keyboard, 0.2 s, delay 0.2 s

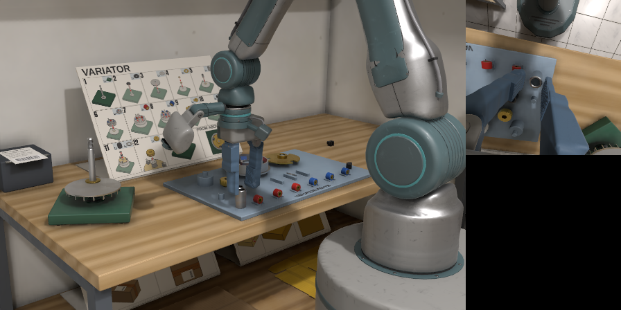R 7 403 1127, 0 100 0, -83 0 -56, 33. Base. Camera 460, 0 28 96, 100 -1 0

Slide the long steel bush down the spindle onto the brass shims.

> d1 f6
